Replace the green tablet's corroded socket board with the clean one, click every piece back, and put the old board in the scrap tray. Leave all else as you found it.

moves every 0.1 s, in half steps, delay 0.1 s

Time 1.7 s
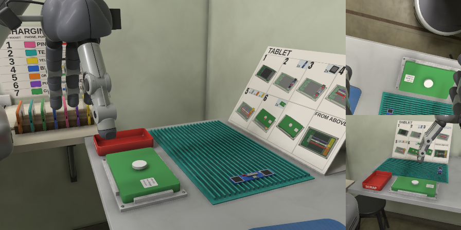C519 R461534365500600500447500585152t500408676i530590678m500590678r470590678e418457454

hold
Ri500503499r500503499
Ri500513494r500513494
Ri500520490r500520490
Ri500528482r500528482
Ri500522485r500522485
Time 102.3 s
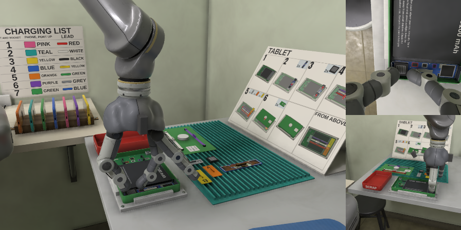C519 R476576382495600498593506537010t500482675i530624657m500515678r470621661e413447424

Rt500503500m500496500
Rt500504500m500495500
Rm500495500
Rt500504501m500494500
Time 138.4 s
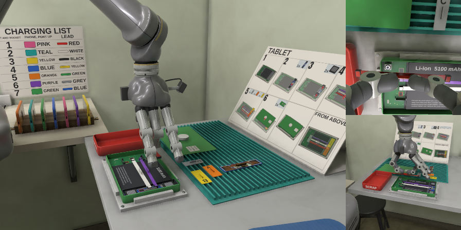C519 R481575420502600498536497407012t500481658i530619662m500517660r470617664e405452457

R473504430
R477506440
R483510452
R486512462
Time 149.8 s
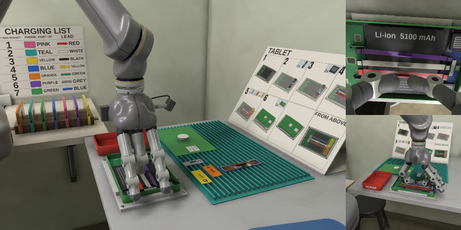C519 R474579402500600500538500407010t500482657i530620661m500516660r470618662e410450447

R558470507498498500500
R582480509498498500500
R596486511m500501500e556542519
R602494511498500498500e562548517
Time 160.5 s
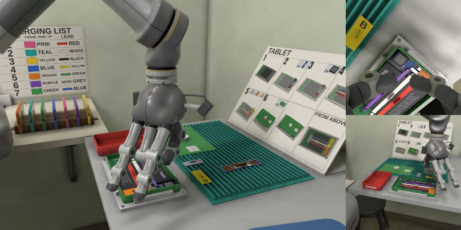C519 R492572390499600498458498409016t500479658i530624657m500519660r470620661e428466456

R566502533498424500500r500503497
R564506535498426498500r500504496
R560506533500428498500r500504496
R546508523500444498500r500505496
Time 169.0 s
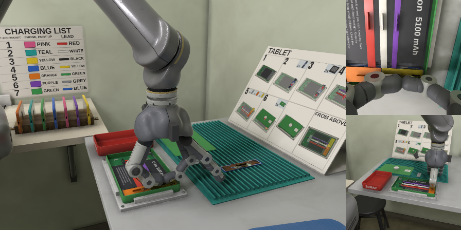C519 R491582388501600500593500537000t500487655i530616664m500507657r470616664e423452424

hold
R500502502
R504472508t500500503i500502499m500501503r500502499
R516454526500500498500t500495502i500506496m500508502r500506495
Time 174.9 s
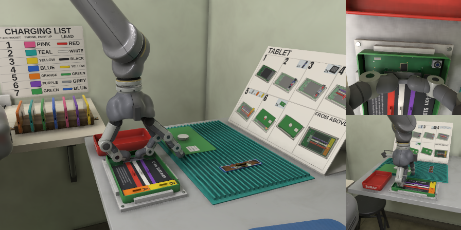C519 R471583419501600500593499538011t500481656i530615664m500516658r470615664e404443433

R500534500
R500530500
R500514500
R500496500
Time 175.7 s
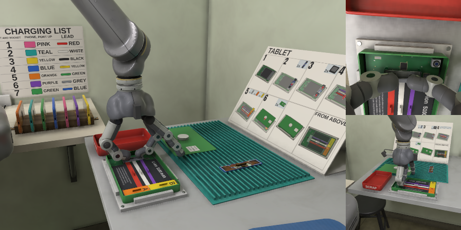C519 R471582419500600500593500538010t500481658i530615664m500515660r470615664e403443433

hold
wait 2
R500498500t500501499m500499499
R500494500t500500499m500501500
R502482502t500498500m500502500
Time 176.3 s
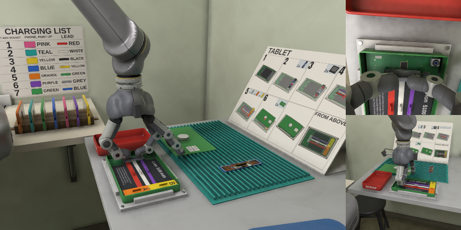C519 R471581419500600500593500538010t500481658i530615664m500514660r470615664e402443433

R506470508t500491500i500504497m500510500r500504497
R524468526t500487500i500507495m500515500r500507495
R543472548500502500500i500507495r500507495
R559480567500502498500i500506496m500508500r500505496
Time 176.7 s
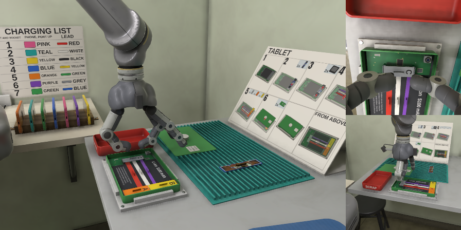C519 R474575421501600500593499538023t500476658i530618662m500522660r470618662e400442432

R569488577r500503498
R573494579502502498500
R573500581i500501499
R571504579502502498500
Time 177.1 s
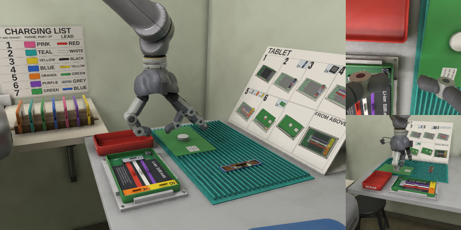C519 R488572437501600500593498536038t500469657i530623659m500530660r470624657e407446440

R567508577502502496500
R551510559
R534508538
R518504518
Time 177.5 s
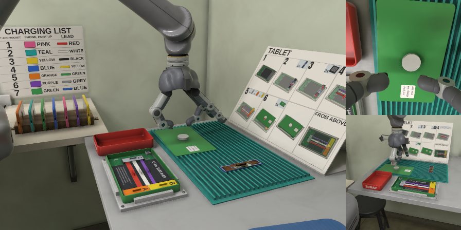C519 R502574453502600501594498535038t500468658i530623659m500530660r470624657e416454449

hold
hold
hold
hold
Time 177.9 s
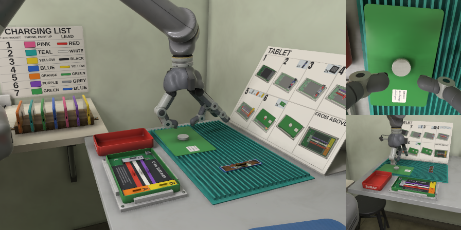C519 R505574456503600501594497535038t500468658i530623659m500530660r470624657e417455450

hold
R500512500
R500528500500502500500e506510512
R498534500
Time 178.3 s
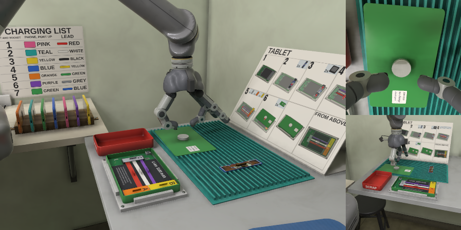C519 R505576456503600501594497535038t500468658i530623659m500530660r470624657e418456450

R498530500
R500522500
R500516498
hold
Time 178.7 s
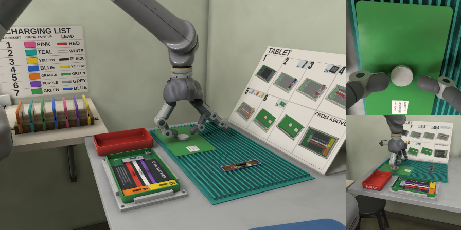C519 R505582456503600501594497534038t500468658i530623659m500530660r470624657e420458452

R500502500
hold
hold
Rt500505500m500496500
Rm500495500
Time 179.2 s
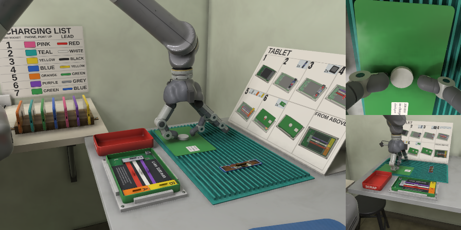C519 R505583456503600501594497534038t500468658i530623659m500530660r470624657e421459452

Rt500505500
Rt500503500m500495500
Rt500502500m500495500
Rt500502500m500495500
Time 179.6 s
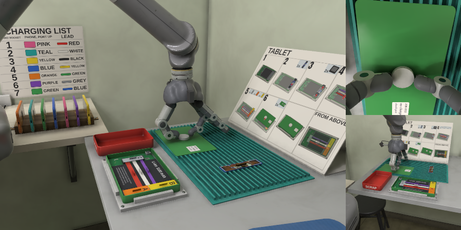C519 R505583456503600501594497534027t500473658i530623659m500524660r470624657e421459452

Rt500503500m500495500
Rt500500499i500501499m500498499
Rt500502498i500498501m500495497r500497503
Ri500494505r500493506
Rt500504499i500493506m500494498r500493506
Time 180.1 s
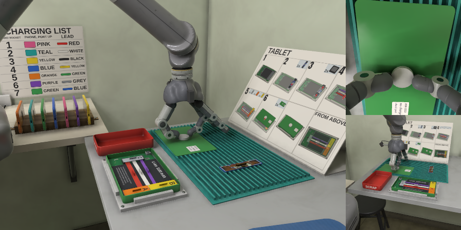C519 R505583456503600501594497534025t500473658i530620661m500522660r470623658e420459452

Ri500495504r500492506
R500496500i500497502r500492506
R498486498i500497502r500492506
R496474492r500492505
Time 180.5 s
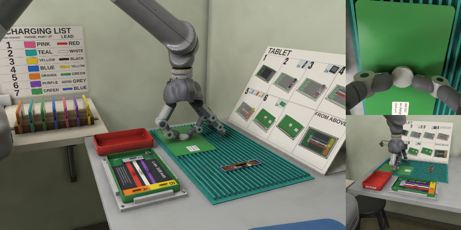C519 R505582456503600501594497534025t500473658i530613667m500522661r470614666e420458452

R486466474i500497502
R477466454500498500500i500496502r500497502
R465472434i500496502r500496502
R459480422500498500500i500496502r500495503
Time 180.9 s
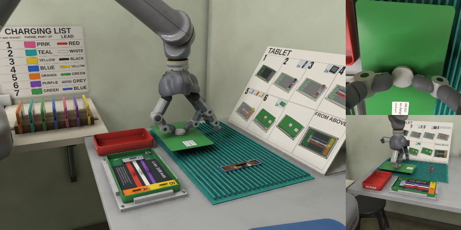C519 R501575448503600501594496535025t500473659i530609669m500522661r470607670e416454448

R455486415i500495503r500497502
R453490413i500494503r500497501
R455494415
R457498418498498502500
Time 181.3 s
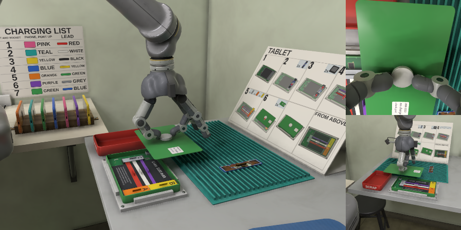C519 R491573430504600502593496536025t500473659i530603673m500522661r470602673e409447438

R459502424i500498501r500498501
R463504432
R469504442500498500500
R475506448
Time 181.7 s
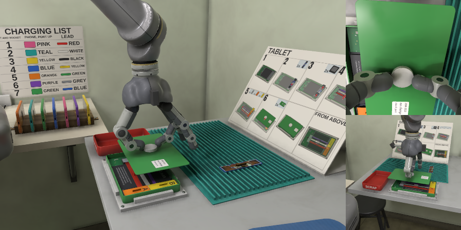C519 R482573413504600501593496537025t500473659i530600674m500522661r470600674e404443431

R478508458
R482510468
R490512480
R496512492
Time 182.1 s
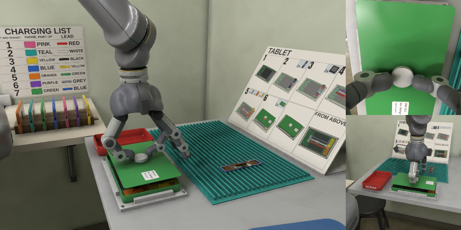C519 R477575405504600502593496537025t500473659i530600674m500522661r470599674e403442427

R498508498
hold
hold
hold
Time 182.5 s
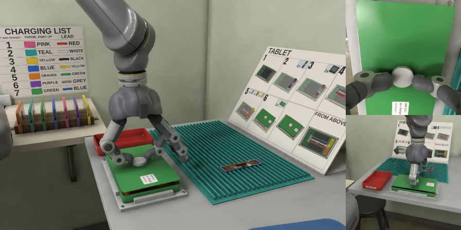C519 R477576404503600501593496537025t500473659i530600674m500522661r470599674e404443427

R500508500498500504500
R500516500496500506500
R502518502498498504500e522512516
R500516500
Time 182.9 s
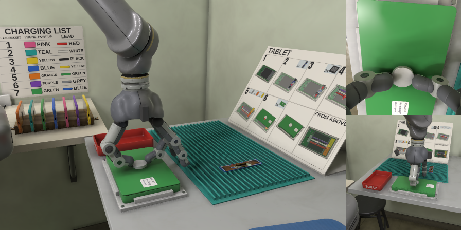C519 R477579404501600500593499538025t500473658i530600674m500522660r470599674e406444428

R500520500
R500526500
R500530500500500502500
R498534500
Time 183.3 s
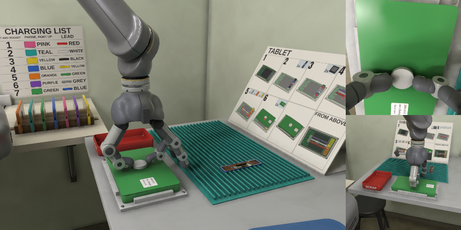C519 R477580404501600500592499538026t500473657i530600674m500523658r470599674e408445429

R498536502
R500532502
R500532502
R500528502
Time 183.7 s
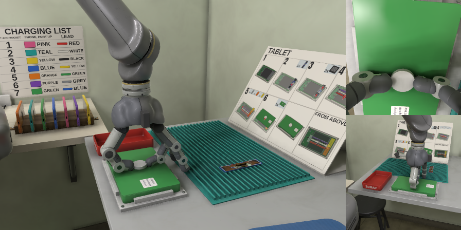C519 R477582404500600500593500538027t500473655i530600674m500523657r470599674e410446430

R498506502
R498484502
R500482502
R500488502t500504499i500501500r500501499
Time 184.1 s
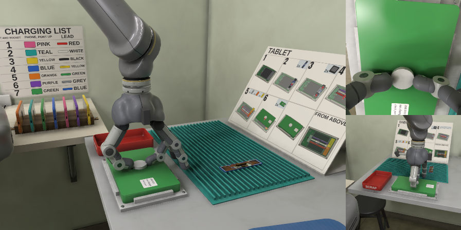C519 R477579404500600500593500538026t500473658i530600674m500522660r470599674e408445429

R500494502t500503499i500503498m500495498r500504498
Rt500503498i500504498r500505498
Rr500503498
Rt500504498i500501500m500493497r500499500
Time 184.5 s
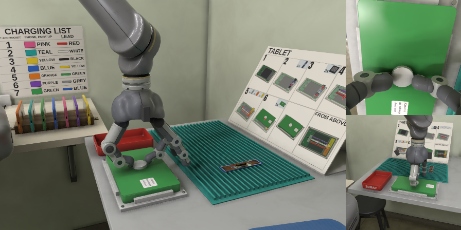C519 R477578404500600500592500538025t500473658i530603672m500522660r470604672e407444429

Ri500498501
Ri500497501r500498501
Rt500503498i500498501m500495498
R500496500t500501499i500501499m500498499r500500501
R500494500t500499500i500503499m500501500r500501499
R506484500t500497500i500502499m500503500
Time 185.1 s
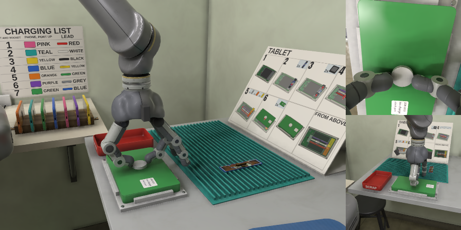C519 R477578404500600500592500538025t500473658i530602673m500522661r470602673e407444429

R516476502t500494500i500507496m500508500r500507496
R540478506500500498500t500496500i500513491m500507500r500513492
R568484511i500515489r500514491
R588492513i500514490r500514490
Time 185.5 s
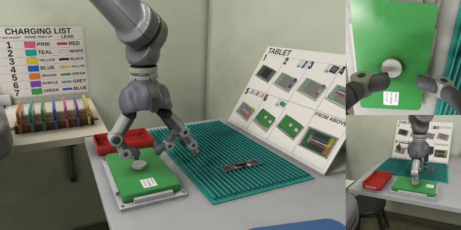C519 R484573405501600500592499538035t500469658i530611667m500528660r470610668e407444429

R600496515502500498500i500509493r500511492
R606498515i500506495r500508494
R606498515502500496500
R606502515i500502498r500502498
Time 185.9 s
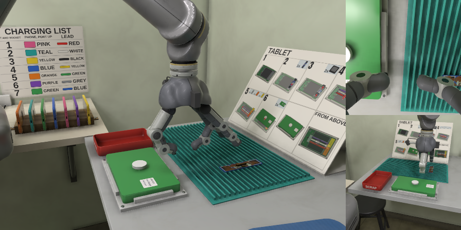C519 R506572409501600501593498538037t500469658i530623658m500529661r470623658e421453433

R604504515500498496500
R604506515500498494500
R598506515502500494500i500501500e560562503
R576506511
